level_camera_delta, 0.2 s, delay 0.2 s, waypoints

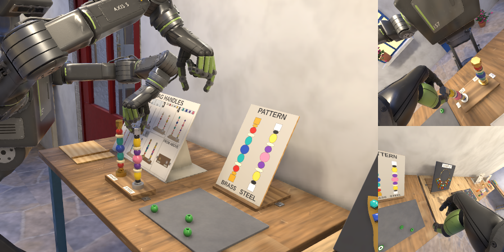R 19 147 864, -1 100 0, 97 1 -24, 20, tips 15 22 125, 15 72 125, 6 43 73, -10 40 66, -21 39 59. L -159 322 1095, 1 100 0, 89 -1 45, 8, tips 18 -29 124, 16 -61 125, 7 -45 63, -10 -43 56, -22 -41 51. Base. Camera 547, 0 27 96, 100 -2 0

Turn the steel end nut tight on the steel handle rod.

R500500500500500500501t500500500i500500500m500500500r500500500l500500500 L500502498500528500492t495484496i502512496m500500500r500500500l501501501 B500500500
